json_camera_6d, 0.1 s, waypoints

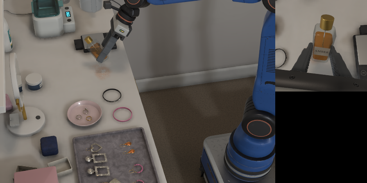R -141 -137 1739, -53 74 41, -8 -53 84, 43. Camera 1943, 2 -71 -70
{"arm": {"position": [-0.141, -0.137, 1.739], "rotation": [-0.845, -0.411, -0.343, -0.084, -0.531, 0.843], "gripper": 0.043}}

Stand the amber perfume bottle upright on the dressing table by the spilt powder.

{"arm": {"position": [-0.146, -0.140, 1.750], "rotation": [-0.747, -0.451, -0.488, -0.196, -0.553, 0.810], "gripper": 0.033}}
